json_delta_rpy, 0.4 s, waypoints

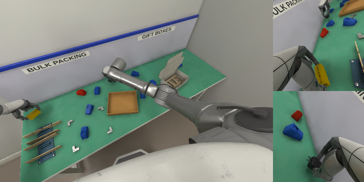R 757 -4 56, 24 -12 -96, 61 79 5, 14, tips 15 30 134, 17 73 135, 7 48 68, -11 46 61. L 599 512 63, 1 -1 -100, -71 70 -1, 40, tips 12 -11 134, 17 -86 135, 7 -48 68, -11 -47 60. Base. Head -18 54. Camera 126 -19 700, 56 -18 -81, -30 -95 0

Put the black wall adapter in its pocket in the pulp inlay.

{"right": {"position": {"x": -62.1, "y": -83.5, "z": 24.9}, "rotation": {"roll": 0.5, "pitch": -2.8, "yaw": 12.4}, "grip": 0.00, "thumb": {"thumb_x": 1.0, "thumb_y": 16.9, "thumb_z": -4.3}, "index": {"index_x": 2.0, "index_y": -16.9, "index_z": -5.0}, "ring": {"ring_x": 0.0, "ring_y": -0.2, "ring_z": 0.1}}, "left": {"position": {"x": -18.1, "y": -43.7, "z": 32.2}, "rotation": {"roll": -1.9, "pitch": -1.7, "yaw": 16.3}, "grip": 0.24, "thumb": {"thumb_x": 0.0, "thumb_y": -11.1, "thumb_z": -1.1}, "index": {"index_x": 0.7, "index_y": 10.2, "index_z": -0.9}, "middle": {"middle_x": 0.0, "middle_y": 0.8, "middle_z": 0.5}, "ring": {"ring_x": -0.4, "ring_y": 0.6, "ring_z": 0.1}}}
